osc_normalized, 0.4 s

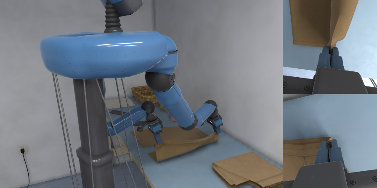R 729 -79 90, 45 4 -89, -28 -94 -18, 8. L 314 39 130, 24 -9 -97, -37 -93 0, 6. Base. Camera -596 -883 788, 63 73 -28, 75 -66 -5

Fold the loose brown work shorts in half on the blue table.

[0.053, 0.166, 0.111, 0.058, -0.059, 0.039, 0.87, 0.136, 0.343, 0.101, -0.035, -0.052, -0.003, 0.87, 0.000, 0.000, 0.000]
